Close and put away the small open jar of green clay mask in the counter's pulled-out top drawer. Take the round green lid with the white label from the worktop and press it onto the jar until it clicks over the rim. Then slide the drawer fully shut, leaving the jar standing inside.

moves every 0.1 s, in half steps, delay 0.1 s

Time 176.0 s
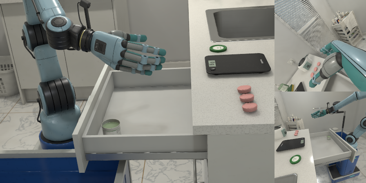C526 R501594516590526534533506406114t518487647i525624648m505625649r485625645l467623622e396547619

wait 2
Ri501500500r500488501l500497501
Ri502500500m502500500r500451492l502474508
Ri503500500r502430465l507437495
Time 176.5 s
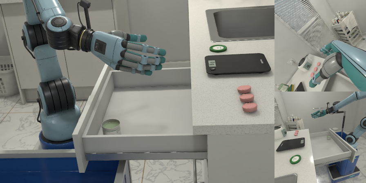C526 R501594516590526534533506406114t518487647i525624648m505625649r485623645l467622623e396547619

Rm502500500r503439437l509428462
Rr503471444l505453445
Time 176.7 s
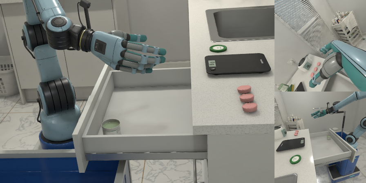C526 R501594516590526534533506406114t518487647i527624649m506625649r485577636l469594630e396547619

Rm501500500r501494468l502486454
Rl500500480
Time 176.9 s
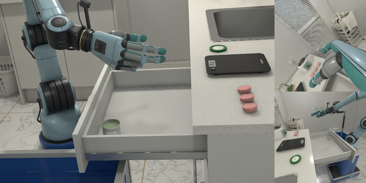C526 R501594516590526534533506406114t518487647i528624648m507625649r488548588l475545592e396547619

Rl501500495
R504500505499500503500r500500499l501500498
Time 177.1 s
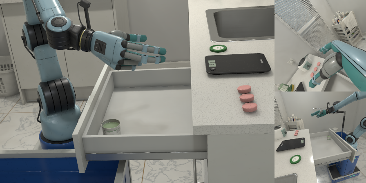C526 R501594516590526534533506406114t518487647i528624648m507625649r488548580l474546573e396547619

R509502514494498508500i500499500
R518502528489498518500t500501500m500499500
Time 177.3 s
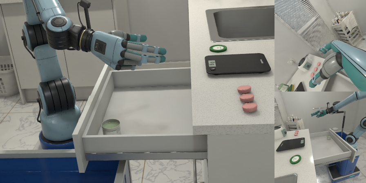C526 R501594516590526534533506406114t518487647i528624648m508625649r488548579l475546572e396547619

R528504543484496529500i500498501
R534506556481496536500t500503501m500498500
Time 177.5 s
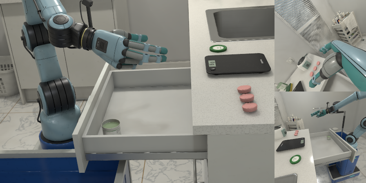C526 R502594518589531534534505406114t518487647i528623649m508625649r488548579l475546572e395547620

R538506563478496539500m500497500
R538506563476496540500i500498500
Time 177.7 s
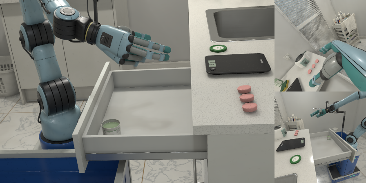C526 R505595522585541533535503406114t518488647i528623649m508624649r488548579l475546571e391548623

R540504560476494540500
R538504557477494537500t500502500i500499500m500498500
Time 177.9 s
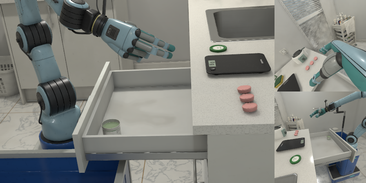C526 R508597528579553531535501406114t518490648i528621649m507622649r488548579l475546571e386548623

R535504553477496533500t500504501i500499500m500498500l500500499
R533506552479496531500t500501500i501500500m500499500
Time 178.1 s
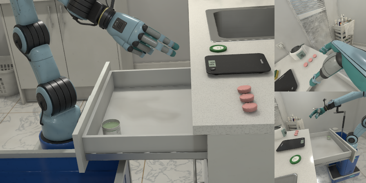C526 R511598532572564528537499407112t518491648i528620649m507621649r488548579l475546571e382548622

R530506551479498526500i500499500
R531508548477498525500t500504500i500499500m500498500r500500499
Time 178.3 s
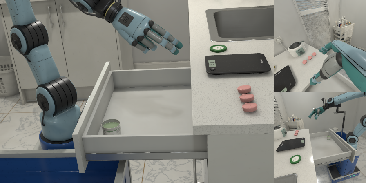C526 R513598537566571524538496408109t518493648i528619649m507620649r488548579l474546571e378547619

R531508548476498523500t500500499i500499500m500499500r501500500
R532508550474498524500t500501500r501500500
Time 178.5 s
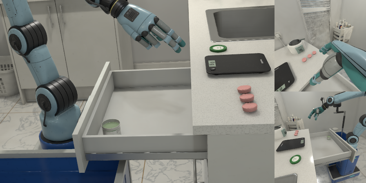C526 R515600541560577520539493408109t518493648i528619649m507620649r488548578l474546571e376547616

R534508556471498527500i500499500m500499500r500500501
R538510561468498530500t500501500m500498500
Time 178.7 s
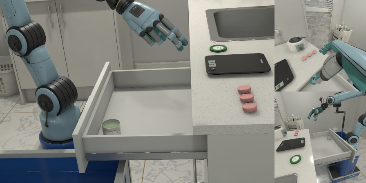C526 R518600545555583514540489409107t518494648i528619649m507619649r489548578l474546571e375547612

R544510567466498531500t500504500r499500500
R548512572466498531500t500512501i500495501m500495500r500500497l500501498
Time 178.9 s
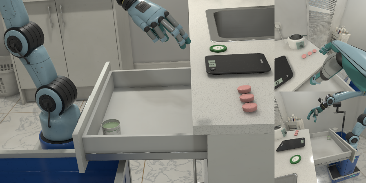C526 R520602550547588507542484411106t518494648i528618649m507618649r488548579l474546571e375546606

R554514585474494522500t500502500i500498500m500497500r500500499l501500500
R560522596484488514500t500505500i500498500m500497500
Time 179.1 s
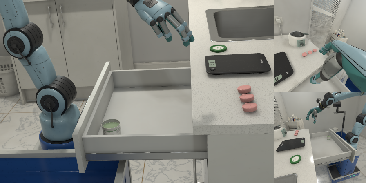C526 R523603555539592498544479413100t518498648i528617650m507616649r488548578l474547570e378545601

R565526609494484506500t500516501i499492501m500491500r500501499l501500499
R569528614501482502500t500501499i500499499m500497500r500500501l500500501
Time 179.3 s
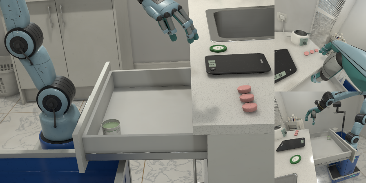C526 R528604563534594492547476415096t518500648i528615650m507614649r488548578l475546570e383544597

R570530620504480501500t500497499i500498499m500498500
R570530620506480500500t500493499i501500499m500499500
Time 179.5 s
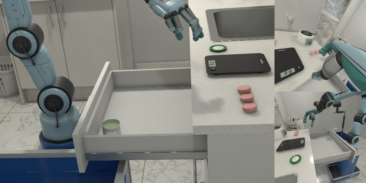C526 R534607573534594493551475418081t518510649i528610650m507609649r488548577l475547569e388543594

R570532620506480500500t500501500i501500500m500498500
R570534620504482501500t500509501i500497501m500496500r500500498l500500499
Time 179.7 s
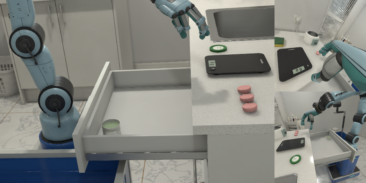C526 R539609583534594495556476420090t518503648i528611649m507610649r488548579l475546571e394542594

R572540617504484507500t500501500i500498500m500499500r500501500l501500500
R572544617503488516500t500502500i499499500m500498500r500501500l501500500
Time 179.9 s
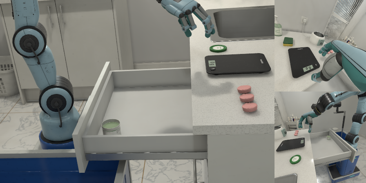C526 R545612593534594498560477423086t518506648i529611649m507608649r488548578l475546571e400542594

R573548615503492527500t500508500i499495500m500494500r500500498l500500498
R574550612502496535500t500498500i500498500m500501500r500500501l500500501
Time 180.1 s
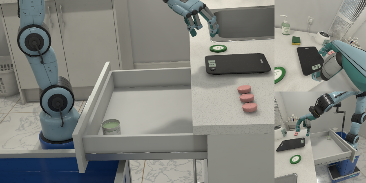C526 R551615603530595500563479425083t518507648i528609649m507607649r488548578l475546571e409542596

R570552605501498540500m500502500r500500501l500500501
R564548594500498538500
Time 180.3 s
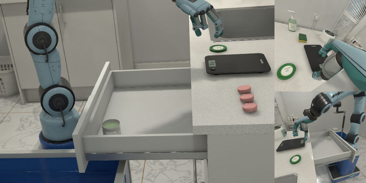C526 R556619613521598500566486426075t518512649i528606650m507604649r489548577l475546570e421543600

R549540576500498530500
R535528553500500519500
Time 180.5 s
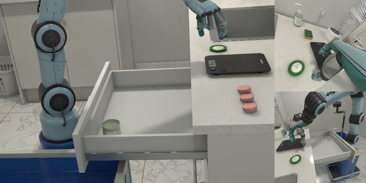C526 R561624622510600500567493426083t518506648i528607650m507607649r488548579l475546571e433545605

R519516530501500510500
R508506512
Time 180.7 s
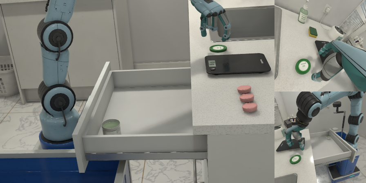C526 R565627627502600499568498427084t518505648i528607649m507607649r488548579l475546571e440547608

hold
hold
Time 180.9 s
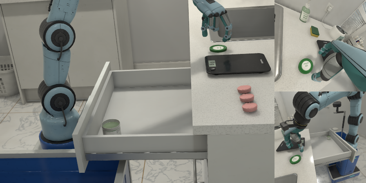C526 R566628629501600499568499426084t518505648i528607649m507607649r488548579l475546571e442548609

hold
hold
hold
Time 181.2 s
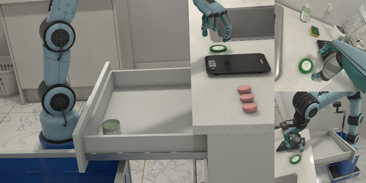C526 R566628629501600500568499427084t518505648i528607649m507607649r488548579l475546571e442548609

R503510509
R509522520
R517540537498500501500
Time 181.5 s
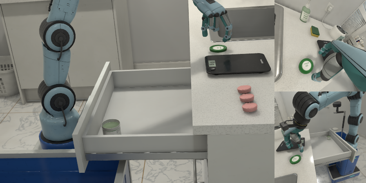C526 R566628629501600500568499427084t518505648i528607649m507607649r488548579l475546571e442548609

R521550542
R519556538
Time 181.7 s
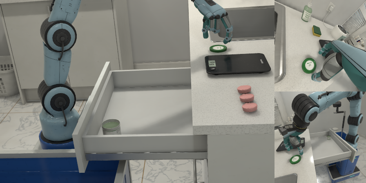C526 R567631632501600499568499426084t518505648i528607649m507607649r488548579l475546571e445549611

R513552525
R506544511
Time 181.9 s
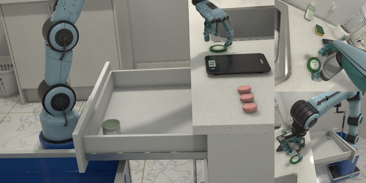C526 R569636636500600499568499426084t518505648i528607649m507607649r488548579l475546571e448550613

R501532504
hold
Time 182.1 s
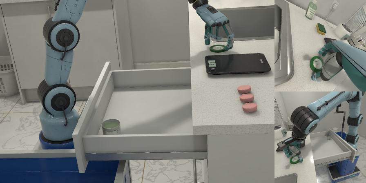C526 R569640636500600499568499427084t518505648i528607649m507607649r488548579l475546571e450551614

hold
hold
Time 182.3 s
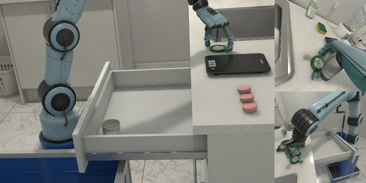C526 R569641636500600499568499427084t518505648i528607649m507607649r488548579l475546571e450552615

hold
R500502500
R500506500
R500510500
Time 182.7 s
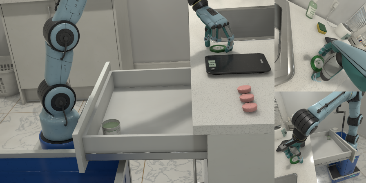C526 R569642636501600499568499427084t518505648i528607649m507607649r488548579l475546571e450552615

R500500500
Rt500499500
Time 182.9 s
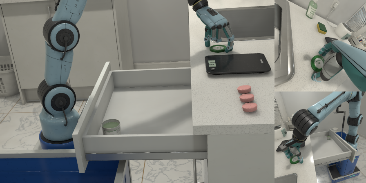C526 R569642636500600499568499427084t518505648i528607649m507607649r488548579l475546571e450552615

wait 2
Rt500499499
hold
Ri500501500
Rt500503500i500497500m500496500
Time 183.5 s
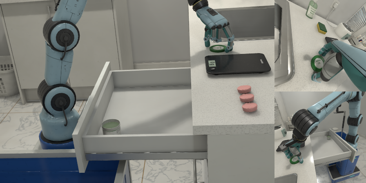C526 R569642637500600499568499427085t518504648i528607649m507607649r488548579l475546571e450552615

Rt500507501i500496500m500495500
Rt500507501m500495500
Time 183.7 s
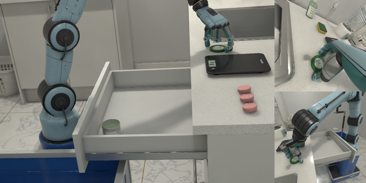C526 R569642637500600499568499427083t518505648i528606649m507605649r488548579l475546571e450552615

Rt500506500i500496500m500495500
Ri500496500m500495500
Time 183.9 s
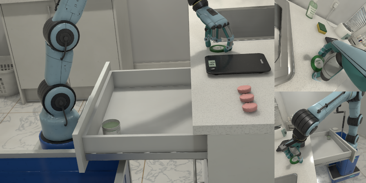C526 R569642637500600499568499427076t518509648i528603649m507602649r488548579l475546571e450552615

Rt500503500i500496500m500495500
R498500501t500504500i500496500m500495500
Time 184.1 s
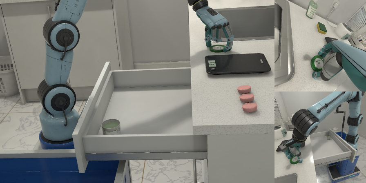C526 R569642637500600499568499427070t518512648i528600649m507599649r488548579l475546571e450552615

Rt500505500i500495500m500495500
Rt500499500m501500500
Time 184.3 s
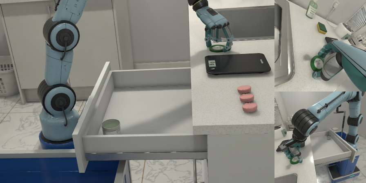C526 R569642637500600499568499427068t518512648i528598649m507597649r488548579l475546571e450552615

R500502500t500501500i500500499m500499500
Rt500505500i500499500m500498500r500500498l500500498
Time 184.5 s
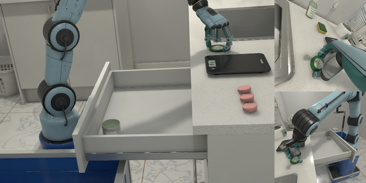C526 R569642637500600499568499427068t518511648i528597650m508597649r488548579l475546571e450552615

Rt500507500m500497499r500500496l500500497
R500504500i500498500l501500497
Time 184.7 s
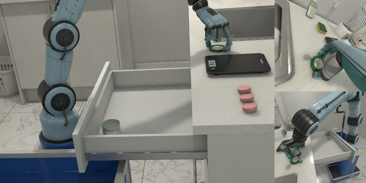C526 R569642637500600499568499427068t518512648i528597649m507597649r489548578l475546570e450552615

Ri500497500r500500496l501501497
Rt501506500r500500497l501501497
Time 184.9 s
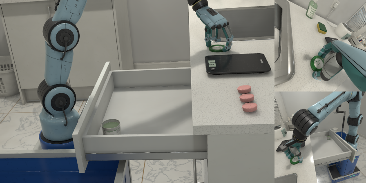C526 R569642637500600499568499427067t518512648i528597649m508597649r489548575l475547568e450552615

Rr500500497l500500497
Rr499501497l500501497
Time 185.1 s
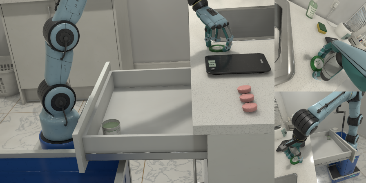C526 R569642637500600499568499427067t518512648i529597649m508597649r489548573l475547566e450552615

hold
hold
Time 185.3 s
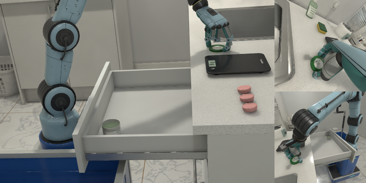C526 R569642637500600499568499427067t518512648i529597649m508597649r488548571l475548564e450552615

R500486500
R497466499
R489442493499500498500
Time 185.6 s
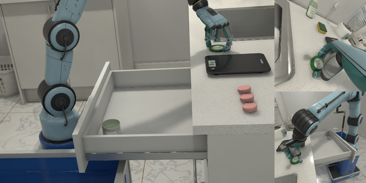C526 R569642637500600499568499427067t518512648i529597649m508597649r488549571l475548564e450552615

R475430483501502496500
R455440467504506486500
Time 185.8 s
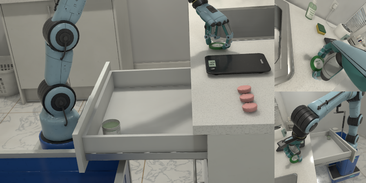C526 R569637636500600499568499427067t518512648i529597649m508597649r488549571l475548564e449551614

R434460451508514474500
R412478433509518465500
